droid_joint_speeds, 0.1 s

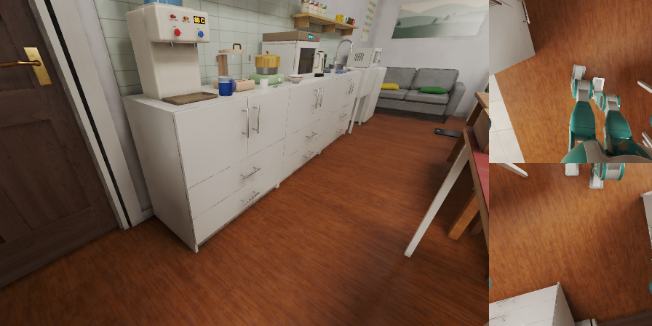R joints 104 59 -50 113 116 -110 -6, 347 -129 1167, 0 0 -100, 0 100 0, 126, tips 0 -75 146, 12 74 147, -12 74 147. L joints 108 67 -60 116 -62 103 -11, 348 152 1153, 0 0 -100, 0 -100 0, 126, tips 0 75 145, 12 -74 147, -12 -74 147. Torso joints 478. Base. Head -34 29. Camera 182 -51 1060, 73 -49 -48, -56 -83 0

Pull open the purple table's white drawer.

[-0.02, 0.03, 0.01, 0.00, 0.00, 0.00, -0.03, 0.00, 0.000, 0.000, 0.000, 0.000, 0.000, 0.000, 0.000, 0.000, 0.000, 0.01, -0.03, -0.01, -0.02, -0.01, 0.01, 0.01, 0.00, 0.000, 0.000, 0.000, 0.000, 0.000, 0.000, 0.000, 0.000, 0.000, 0.000, 0.209, -0.009, -0.39, 0.00, 0.00]
